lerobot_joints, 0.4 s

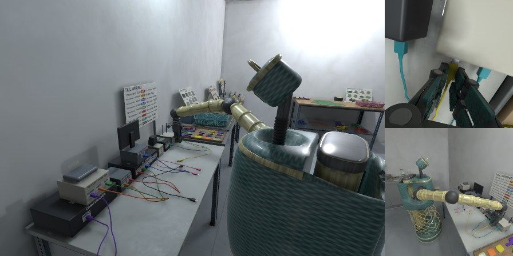R joints 111 35 42 56 -56 -79 -12, 931 -474 851, -10 -4 -99, 35 -94 0, 14. Torso joints 521. Base. Camera -106 699 1474, 58 -76 -31, -79 -61 2
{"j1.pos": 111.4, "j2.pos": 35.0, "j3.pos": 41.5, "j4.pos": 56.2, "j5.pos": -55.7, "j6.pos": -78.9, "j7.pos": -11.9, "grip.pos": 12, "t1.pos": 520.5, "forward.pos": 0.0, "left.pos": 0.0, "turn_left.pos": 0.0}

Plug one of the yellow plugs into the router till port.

{"j1.pos": 110.6, "j2.pos": 33.9, "j3.pos": 41.7, "j4.pos": 54.2, "j5.pos": -55.2, "j6.pos": -79.3, "j7.pos": -12.6, "grip.pos": 0, "t1.pos": 520.6, "forward.pos": 0.0, "left.pos": 0.0, "turn_left.pos": 0.0}
